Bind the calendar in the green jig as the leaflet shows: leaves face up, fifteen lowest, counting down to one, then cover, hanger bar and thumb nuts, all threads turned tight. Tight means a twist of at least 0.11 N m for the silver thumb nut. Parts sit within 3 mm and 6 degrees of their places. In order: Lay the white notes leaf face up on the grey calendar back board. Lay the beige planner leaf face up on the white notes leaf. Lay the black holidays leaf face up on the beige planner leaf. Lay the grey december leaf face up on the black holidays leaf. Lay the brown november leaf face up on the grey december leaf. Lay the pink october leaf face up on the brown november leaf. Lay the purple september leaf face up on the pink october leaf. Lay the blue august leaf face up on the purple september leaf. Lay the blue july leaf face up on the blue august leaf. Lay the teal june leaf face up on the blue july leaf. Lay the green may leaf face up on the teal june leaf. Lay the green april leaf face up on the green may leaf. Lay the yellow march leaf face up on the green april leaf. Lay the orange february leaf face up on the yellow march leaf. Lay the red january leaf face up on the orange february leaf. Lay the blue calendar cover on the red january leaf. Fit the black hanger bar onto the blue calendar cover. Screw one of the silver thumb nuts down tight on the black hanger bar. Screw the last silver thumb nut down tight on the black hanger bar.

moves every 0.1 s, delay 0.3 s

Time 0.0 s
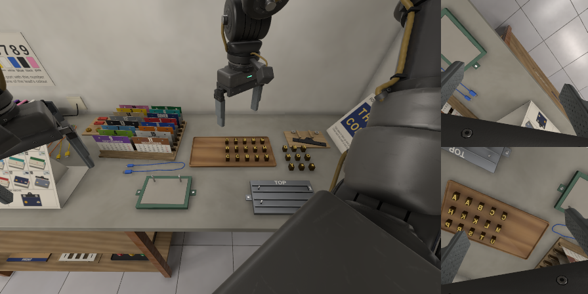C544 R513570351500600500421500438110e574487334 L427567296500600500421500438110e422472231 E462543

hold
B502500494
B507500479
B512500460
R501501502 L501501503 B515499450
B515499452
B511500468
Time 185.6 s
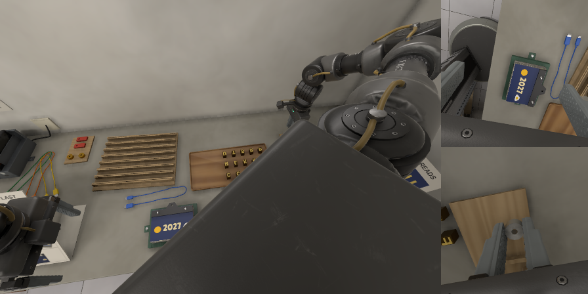C557 R578662383500600501477499597019e610553347 L421606259500600500486500599110e380502230 E456556

R450485473500479500500
R450484473500479500500
R450486473499480500500e470499524
R450489472499479500500
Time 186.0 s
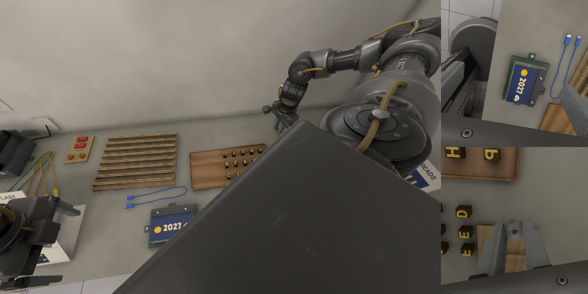C557 R559655373500600501451499587019e605553351 L422606259500600500486500599110e380502229 E456556

R450492471500479500500
R453497468500479499500
R453501466500480500500
R454503466499480500500
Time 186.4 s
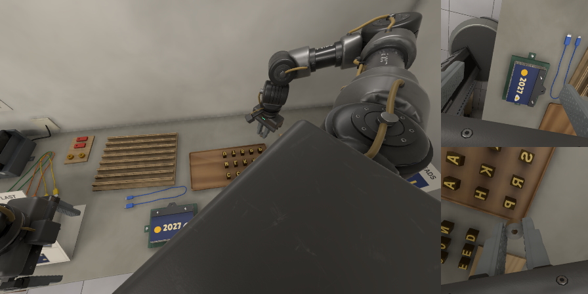C557 R540650362500600500429499570019e592553360 L421606259500600500486500599110e380502229 E456556

R453504466499480500500
R452504466500479500500e431507517
R452504466500479500500
R452503466500479500500
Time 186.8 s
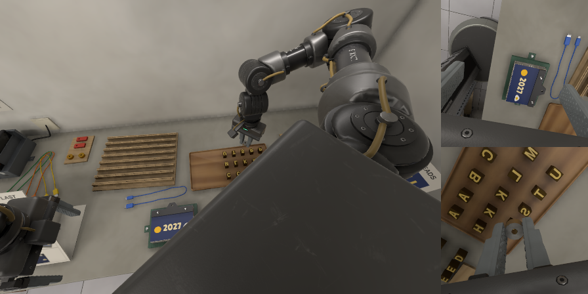C557 R521650349500600500412500548019e569557370 L421606259500600500486500599110e380502229 E456556

R453504465499480500500e424500501
R453504465500480500500e422499495
R453504466500480500500e425500489
R453504466500479500500
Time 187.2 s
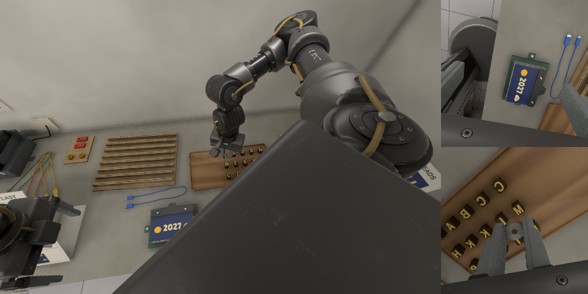C557 R503652336500600500402500521019e540559372 L422607259500600500486500599110e380502229 E456556

R453504466500479501500
R454503466500480501500e438499476
R454504465500480500500e437492472
R453504466500479500500e442493469
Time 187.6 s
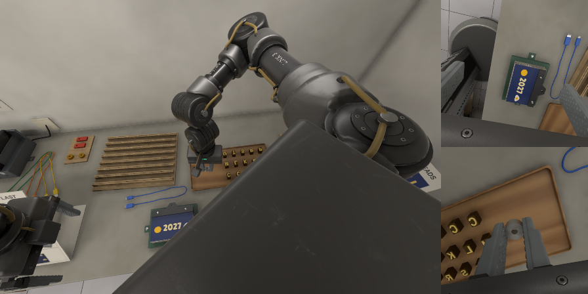C557 R485654323501600500400501493019e512560367 L422606259500600500486500599110e380502230 E456556

R453504466500479500500
R453503466500480501500
R454505466500480500500
R454508467499480500500
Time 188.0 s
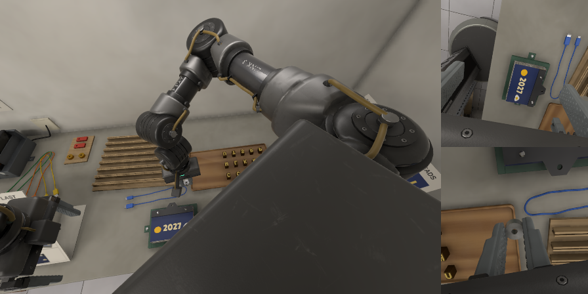C557 R466655309500600500406500466019e489559355 L422606259500600500486500599110e380502230 E456556

R461513472499483501500
R474519481500488501500
R488520491
R496516497500498500500
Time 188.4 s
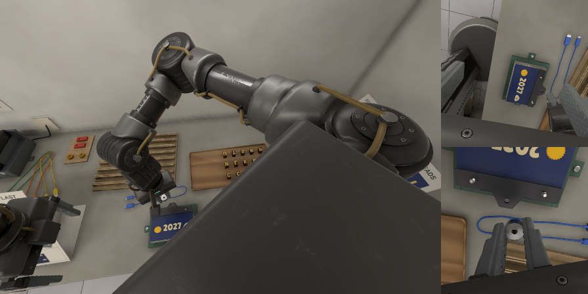C557 R448658296501600500419501442019e474561341 L422606259500600500486500599110e380502230 E456556

R499509500
R500504501
R500501500
hold
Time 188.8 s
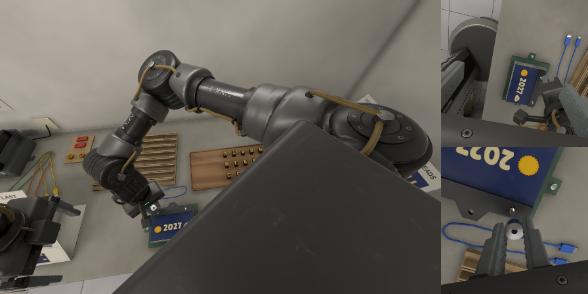C557 R443665292501600500424500436019e472566337 L422606259500600500486500599110e380502230 E456556

hold
R502501498
R504503496
R505504495
